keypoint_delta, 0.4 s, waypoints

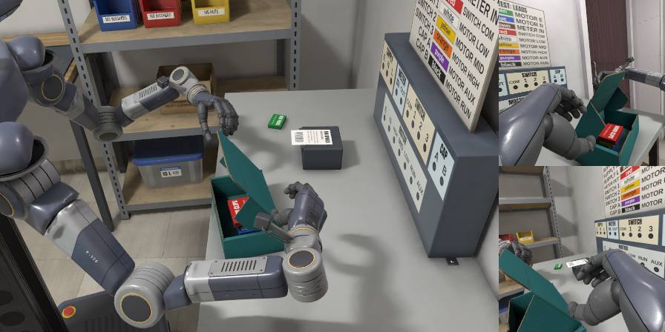R 44 647 713, -40 53 75, 61 -45 65, 38, tips 15 20 124, 21 73 125, 4 73 125, -12 74 122, -27 76 109. L -115 649 990, 13 60 -79, -73 60 33, 38, tips 15 -20 124, 21 -73 125, 4 -73 125, -13 -74 122, -27 -76 109. Base. Camera 1614, -3 61 79, 100 4 0

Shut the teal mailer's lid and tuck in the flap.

R542534550509511497531524495t500501500i500500500r500500500l500500500 L452463473550522533552520542t500500500i500500500m500500500r500499500l500500500 B500500500
